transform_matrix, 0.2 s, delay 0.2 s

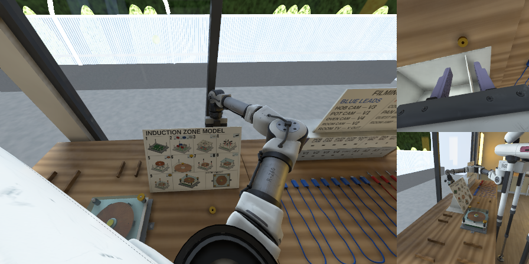R 745 175 112, -31 -17 -94, 48 -88 0, 44. Base. Camera 245 36 632, 66 32 -68, 44 -90 0
matrix: 0.823 0.478 -0.308 0.745 0.448 -0.878 -0.168 0.175 -0.351 0.000 -0.936 0.112; gripper: 0.044
base: 0.000 0.000 0.000

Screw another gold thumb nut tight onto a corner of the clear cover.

matrix: 0.816 0.485 -0.314 0.743 0.452 -0.875 -0.174 0.179 -0.359 0.000 -0.933 0.079
